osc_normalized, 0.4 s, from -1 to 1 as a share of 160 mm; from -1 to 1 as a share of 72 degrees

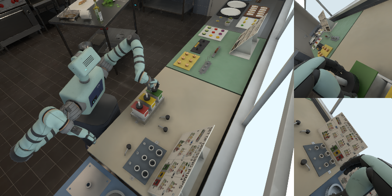R 337 -376 301, 0 0 -100, 100 -2 0, 57, tips 12 5 104, 20 74 105, 5 74 105. L 511 167 142, -1 0 -100, -52 -85 0, 43, tips 13 -11 105, 20 -66 105, 5 -67 105. Base. Camera 768 -604 1019, -25 59 -77, 95 31 -7

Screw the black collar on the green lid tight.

[0.000, 0.000, 0.000, 0.000, 0.000, 0.000, -0.42, 0.000, 0.000, 0.000, 0.000, 0.000, 0.000, 0.000, 0.000, 0.000, 0.002, -0.001, -0.002, 0.000, -0.005, -0.267, 0.33, -0.002, -0.022, -0.002, -0.003, 0.023, -0.006, 0.001, 0.024, -0.003, 0.000, 0.000, 0.000]
